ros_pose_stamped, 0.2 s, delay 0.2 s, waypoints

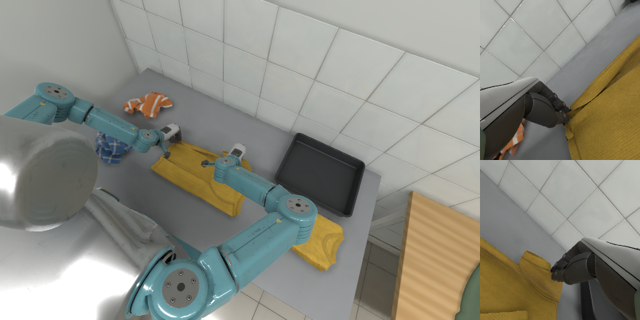R 529 -133 879, 23 0 -97, 97 -1 23, 0, tips 14 42 125, 22 51 126, 5 43 123. L 518 172 816, 23 0 -97, -97 0 -23, 0, tips 14 -38 125, 22 -50 126, 3 -49 125. Base. Camera 107 -290 1692, 45 16 -88, 45 -89 7
right_pose: {position: {x: 0.5294, y: -0.1328, z: 0.8794}, orientation: {x: 0.704, y: 0.700, z: 0.084, w: 0.083}}
right_gripper: {position: 0.0000}
right_thumb: {thumb_x: 0.0143, thumb_y: 0.0423, thumb_z: 0.1248}
right_index: {index_x: 0.0215, index_y: 0.0511, index_z: 0.1259}
right_middle: {middle_x: 0.0048, middle_y: 0.0433, middle_z: 0.1225}
left_pose: {position: {x: 0.5179, y: 0.1717, z: 0.8165}, orientation: {x: -0.701, y: 0.703, z: -0.084, w: 0.083}}
left_gripper: {position: 0.0000}
left_thumb: {thumb_x: 0.0138, thumb_y: -0.0381, thumb_z: 0.1249}
left_index: {index_x: 0.0217, index_y: -0.0501, index_z: 0.1256}
left_middle: {middle_x: 0.0027, middle_y: -0.0492, middle_z: 0.1252}
base: {forward: 0.0000, left: 0.0000, turn_left: 0.000}

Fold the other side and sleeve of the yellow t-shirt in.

right_pose: {position: {x: 0.4949, y: -0.1309, z: 0.8983}, orientation: {x: 0.700, y: 0.697, z: 0.109, w: 0.109}}
right_thumb: {thumb_x: 0.0208, thumb_y: 0.0811, thumb_z: 0.1027}
right_index: {index_x: 0.0181, index_y: 0.0232, index_z: 0.1111}
right_middle: {middle_x: 0.0049, middle_y: 0.0353, middle_z: 0.1175}
left_pose: {position: {x: 0.5074, y: 0.1714, z: 0.8236}, orientation: {x: -0.697, y: 0.700, z: -0.111, w: 0.110}}
left_thumb: {thumb_x: 0.0204, thumb_y: -0.0783, thumb_z: 0.1031}
left_index: {index_x: 0.0177, index_y: -0.0234, index_z: 0.1109}
left_middle: {middle_x: 0.0051, middle_y: -0.0367, middle_z: 0.1178}
base: {forward: -0.0004, left: 0.0000, turn_left: 0.000}
